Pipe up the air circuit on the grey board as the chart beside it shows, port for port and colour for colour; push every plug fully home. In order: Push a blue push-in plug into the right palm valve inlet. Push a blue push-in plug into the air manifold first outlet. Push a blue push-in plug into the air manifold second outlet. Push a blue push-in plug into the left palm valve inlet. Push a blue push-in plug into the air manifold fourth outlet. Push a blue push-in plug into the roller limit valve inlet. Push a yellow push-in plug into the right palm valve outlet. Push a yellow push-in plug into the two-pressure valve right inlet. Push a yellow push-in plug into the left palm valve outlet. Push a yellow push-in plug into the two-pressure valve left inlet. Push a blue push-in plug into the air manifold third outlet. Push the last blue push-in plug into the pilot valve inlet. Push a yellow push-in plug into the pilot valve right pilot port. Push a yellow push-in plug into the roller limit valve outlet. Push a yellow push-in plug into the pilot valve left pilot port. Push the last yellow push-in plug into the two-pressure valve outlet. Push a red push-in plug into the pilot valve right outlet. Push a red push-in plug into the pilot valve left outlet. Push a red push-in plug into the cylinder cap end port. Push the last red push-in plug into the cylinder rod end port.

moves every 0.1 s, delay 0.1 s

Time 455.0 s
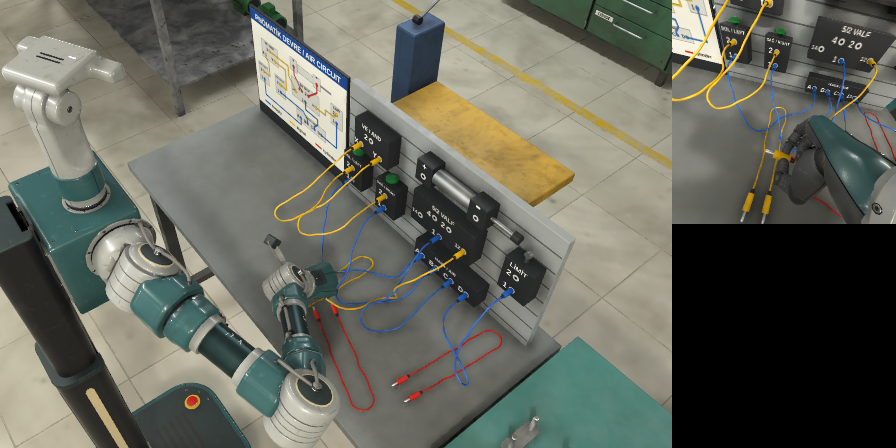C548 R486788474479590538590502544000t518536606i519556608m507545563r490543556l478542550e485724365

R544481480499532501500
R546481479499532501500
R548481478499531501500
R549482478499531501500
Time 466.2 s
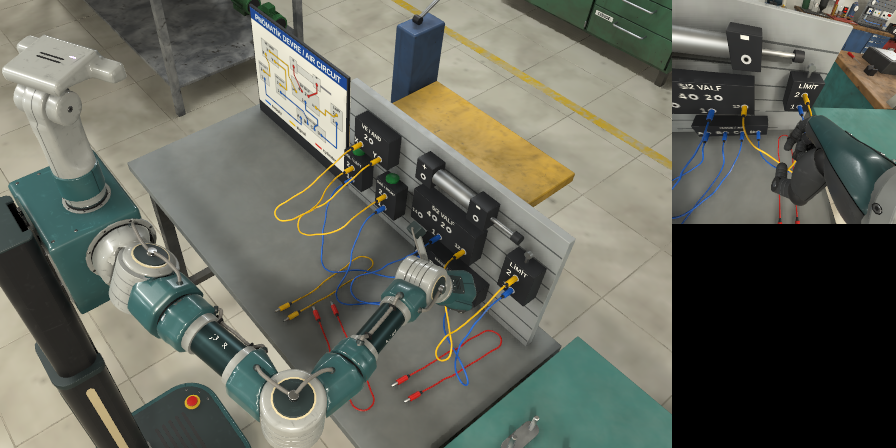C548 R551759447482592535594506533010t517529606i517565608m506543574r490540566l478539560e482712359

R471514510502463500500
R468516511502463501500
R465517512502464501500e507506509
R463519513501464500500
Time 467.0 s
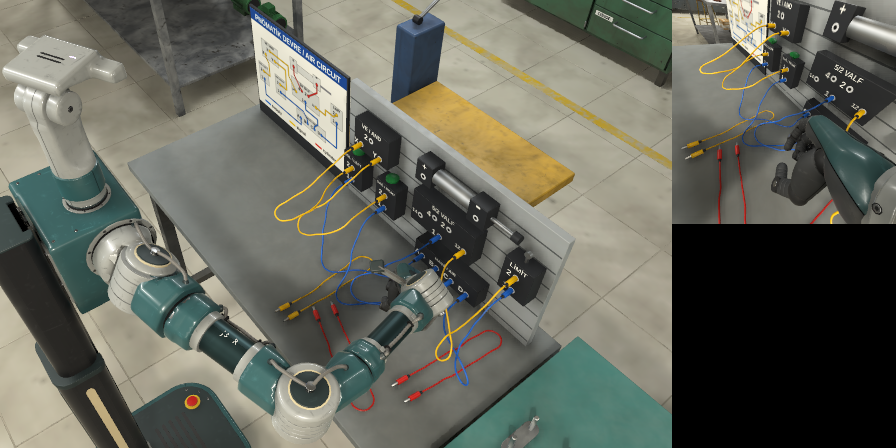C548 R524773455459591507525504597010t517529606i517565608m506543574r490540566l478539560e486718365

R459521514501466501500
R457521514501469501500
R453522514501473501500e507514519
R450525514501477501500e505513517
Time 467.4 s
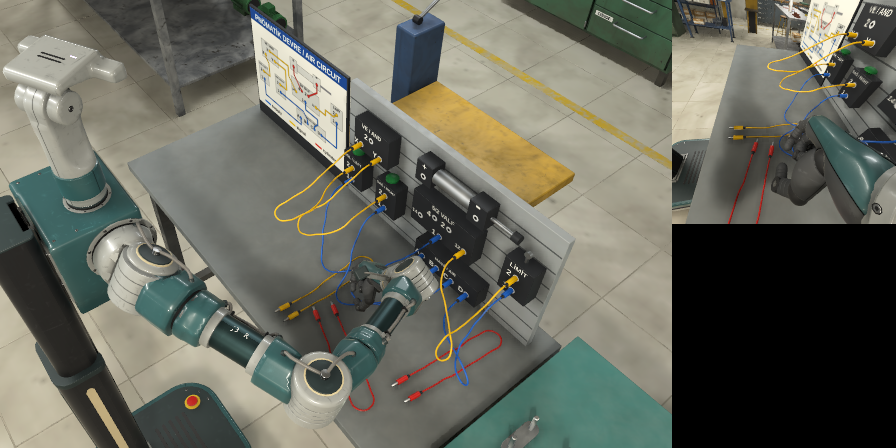C548 R507782460460591489478503598010t517529606i517565608m506543574r490540566l478539560e490726374

R449526515501480501500
R450528515501483502500
R457530513501487502500
R465531509500491501500
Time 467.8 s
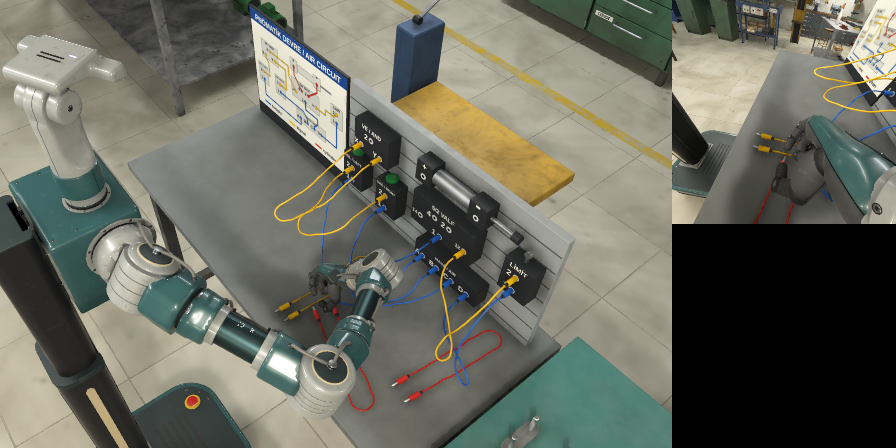C548 R486794465462590479452501588010t517529606i517565608m506543574r490540566l478539560e492732381

R476530505500494500500
R486526503500496500500
R494519501
R497512500
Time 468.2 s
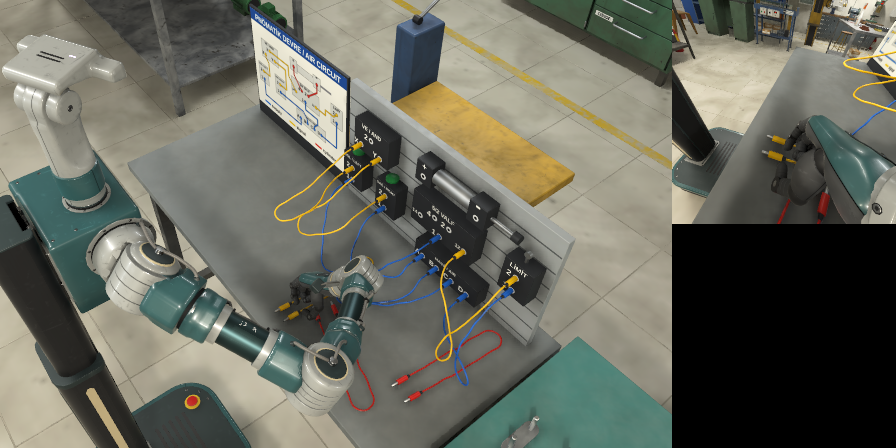C548 R478806467464590475445500583010t517529606i517565608m506543574r490540566l478539560e491739386

R498506500
hold
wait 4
R500500500
hold
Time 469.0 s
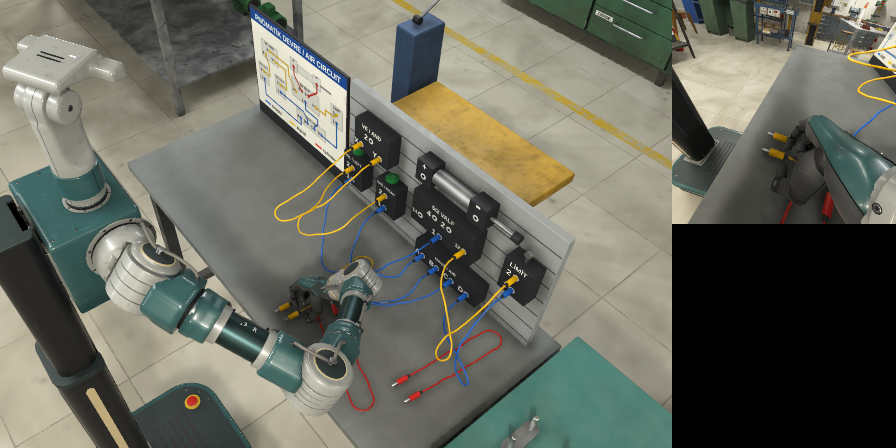C548 R478808467464590475445500583010t517529606i517565608m506543574r490540566l478539560e491741387

hold
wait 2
R497501501
R496502501501499500500
R495502501
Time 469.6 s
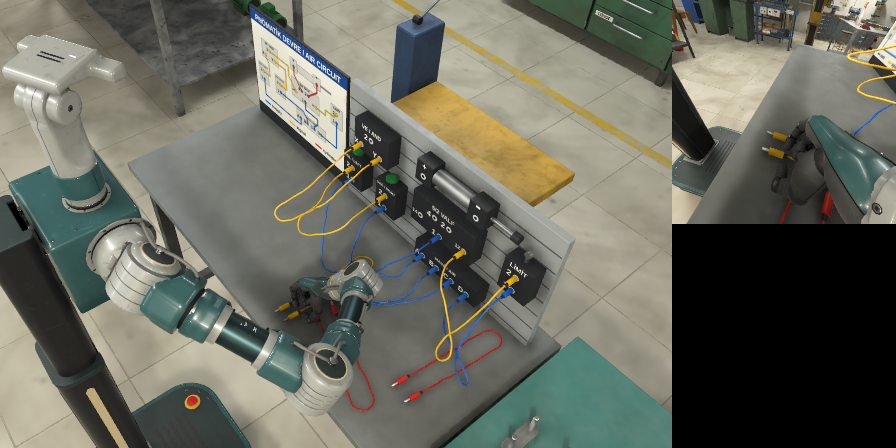C548 R478809468464590475445500583010t517529606i517565608m506543574r490540566l478539560e491741387

R494502501500499500500e502499502
R494503500500499500500
R495503501500499500500
R495504500500499500500
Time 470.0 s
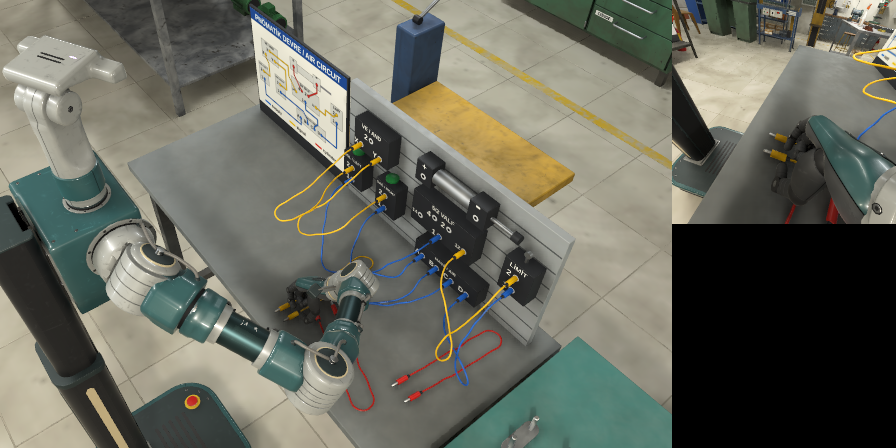C548 R476810468464590475443500582010t517529606i517565608m506543574r490540566l478539560e491741388

R497503499
R500503498
R501502497
R502501496
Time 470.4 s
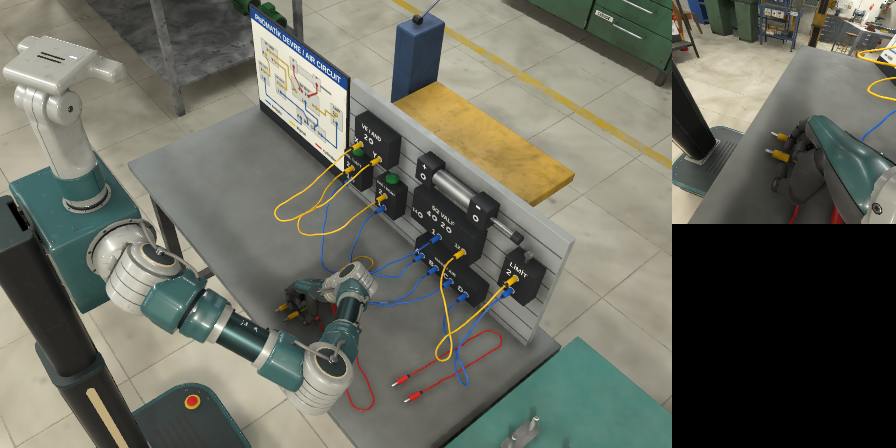C548 R476812467464590475443500582010t517529606i517565608m506543574r490540566l478539560e491742388

R502501496
R502502496
R501503497
R500504498
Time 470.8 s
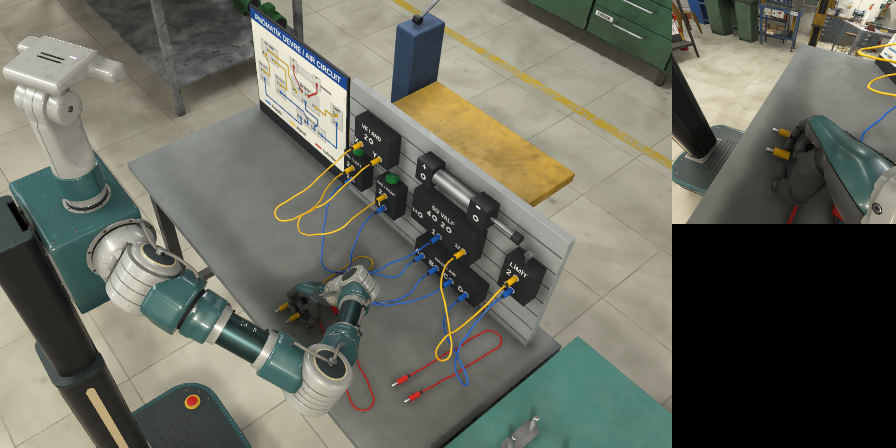C548 R477812466464590475443500582010t517529606i517565608m506543574r490540566l478539560e490742387

R499505499
R499506500
R499506500
R499499500
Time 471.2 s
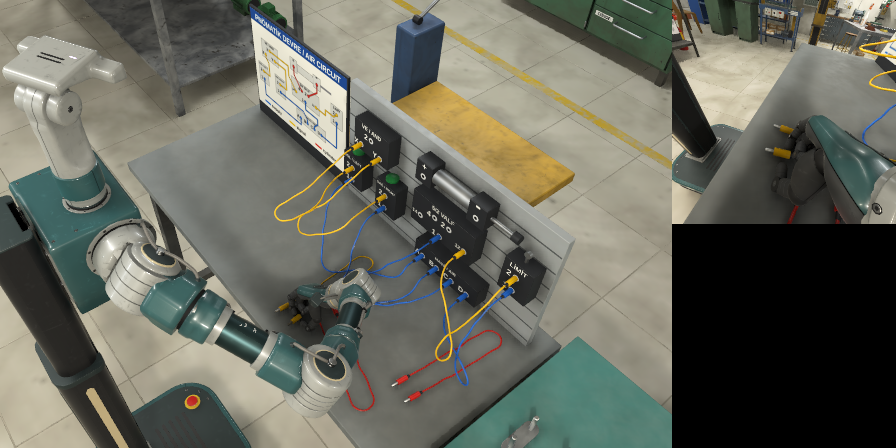C548 R477814465464590475443499582010t518529606i518565608m506543574r490540565l478539560e490742387

hold
hold
hold
hold
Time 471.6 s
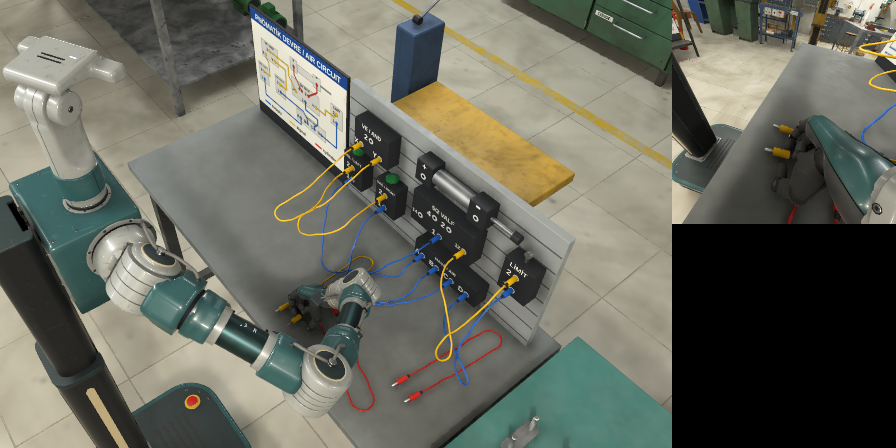C548 R477814465464590475443500582010t517529606i517565608m506543574r490540566l478539560e490742387

hold
Rr500501501
hold
hold
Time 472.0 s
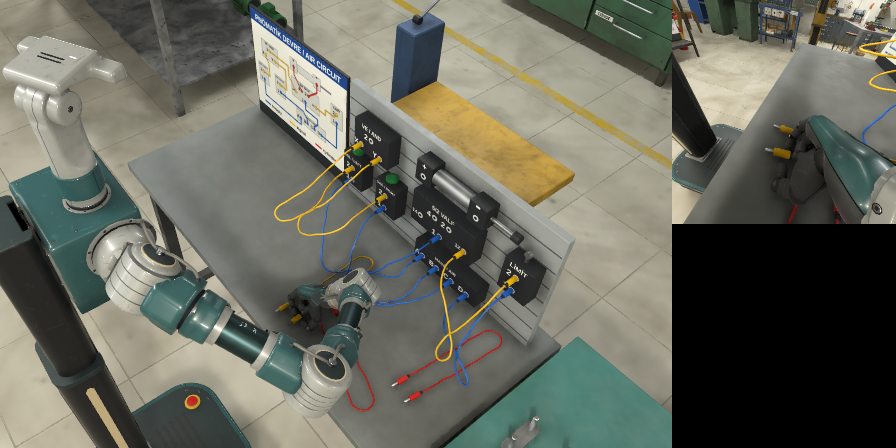C548 R477814465464590475443500582010t517529606i517565608m506543574r490540566l478539560e490742387

hold
R498500500500497500500t500505500i500495500
R498500500500494500500
R499500501500492500500i500495500
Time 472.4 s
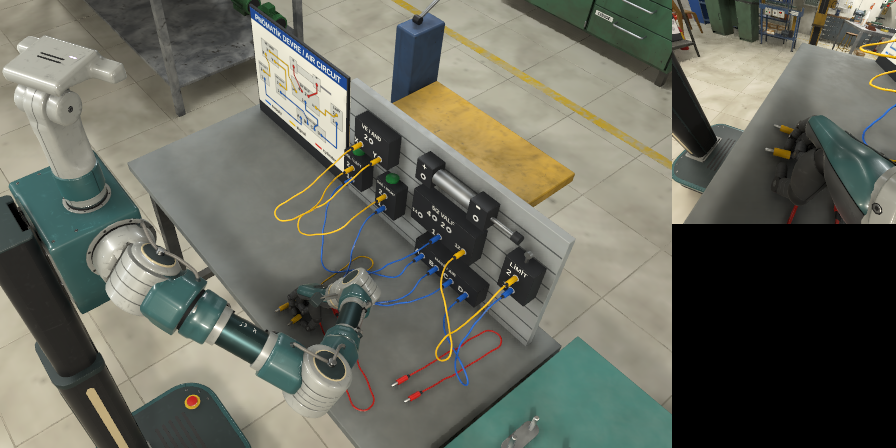C548 R477814465465590475441500581009t517530606i518564608m506543574r490541566l478539560e490742387

R499500500499491500500i501495500
R499502500499493500500t500501500i501495500
R499504500t500501500i501495500
R499505500t500499499i500499499r500499499
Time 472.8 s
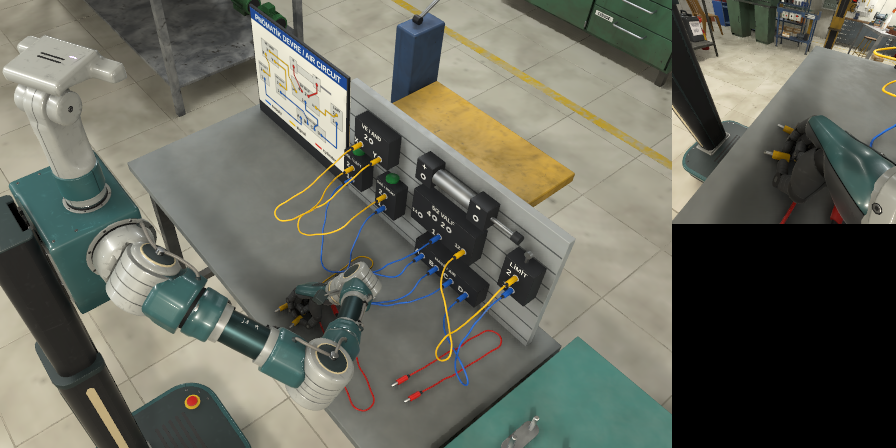C548 R477814465467590470433500574002t518534606i519558608m506543574r490541567l478539560e491743391

R499506499t500502498i500497498m500501498r500500498l500501498
Rt500506497i501495497m501500497r500500497l501500497
Rm501500497r500500497l501501497
Rt499506498i500494499m500500497r500500497l501501497
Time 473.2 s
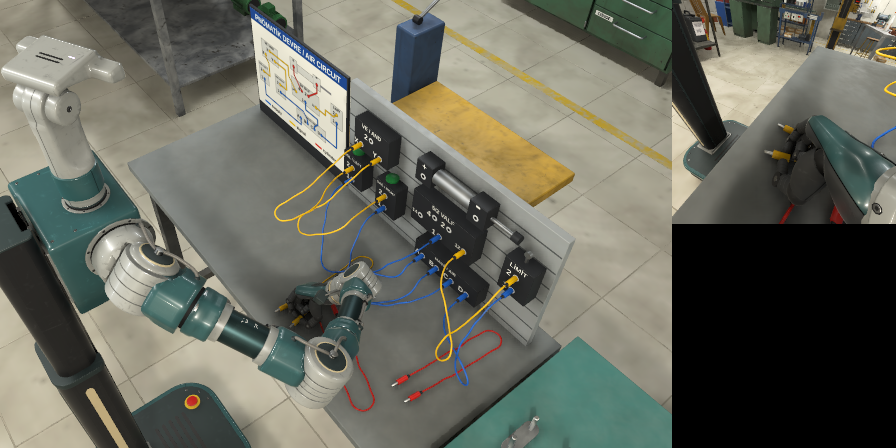C548 R477814465468590470432500573001t519535605i519557606m506544572r490541565l479539558e491744392

Ri500494499m500500497r500500497
Rm500500497r500500497l500500498
R499504499t500512495i502489496m500500497r500500497l500500498
R499502499t501517490i503484491m500500497l500500498
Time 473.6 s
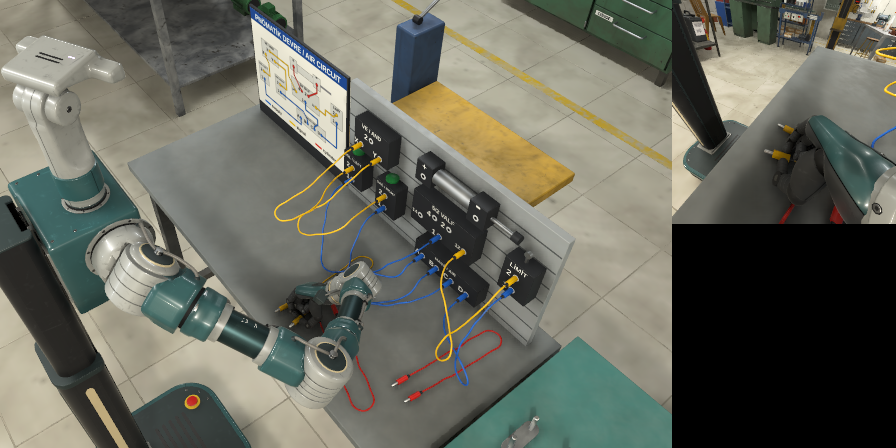C548 R477814465468590470432500573000t519535605i519556606m507543568r490541561l479540555e491744392

R498495499t501518490m500500497r500501497l500501498
R496486500t501519489i503483490m500500497l500501498
R493472503t501517491i503484491m500501498r500501498
R491460505t501512493i502488493m500501498r500501498l500501498
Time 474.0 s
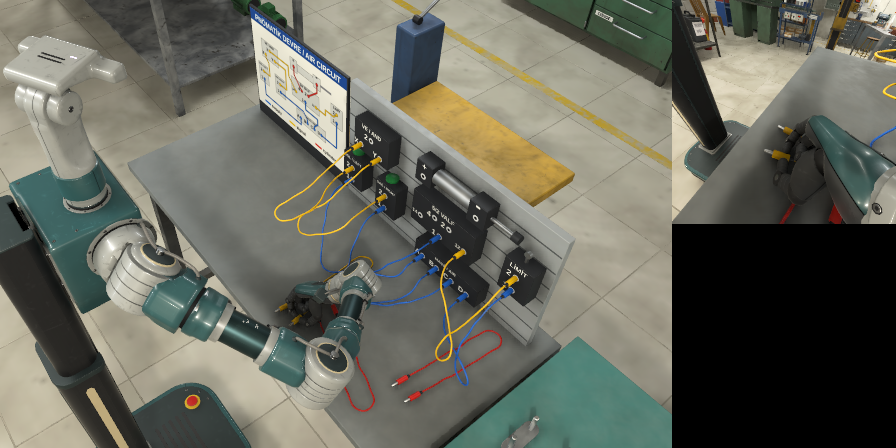C548 R477812465468590470432500573000t518536606i519556607m507544565r490541558l478541552e491743391

R489450506501500499500t500508496i501492496m500501498
R488444507r499501499e506479493
R487441508r499501499e507478497
R486440508t501511494i502490494e507480499
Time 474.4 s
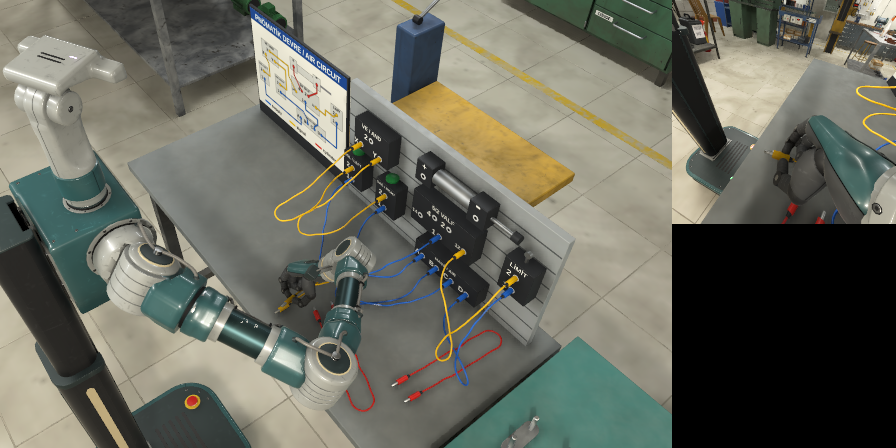C548 R473792468469590471432500574000t518535606i519556608m507545562r490542556l478542550e493736388

R487441508500501500500t501510495i502491495r500501500e507482501
R489443508t501512493i502489494m500500501l500500501e506483503
R498451509500505499500t501514492i502487492e505484504
R509463511499509499500t501512493i502489493
